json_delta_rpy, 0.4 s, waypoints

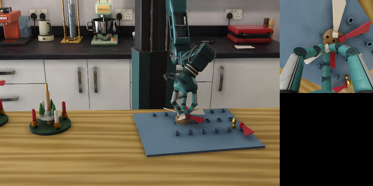R 452 -148 70, -6 -1 -100, 3 100 -1, 10, tips 0 -13 152, 13 7 152, -10 6 151. Base. Camera 1500 -803 600, -86 38 -35, 40 92 1

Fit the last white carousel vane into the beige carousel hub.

{"arm": {"position": {"x": 0.0, "y": 0.0, "z": -14.0}, "rotation": {"roll": 0.0, "pitch": -0.1, "yaw": -0.1}, "grip": 0.00, "thumb": {"thumb_x": 0.0, "thumb_y": 10.2, "thumb_z": -5.1}, "index": {"index_x": -13.1, "index_y": -9.1, "index_z": -8.1}, "middle": {"middle_x": 10.3, "middle_y": -6.2, "middle_z": -6.2}}}
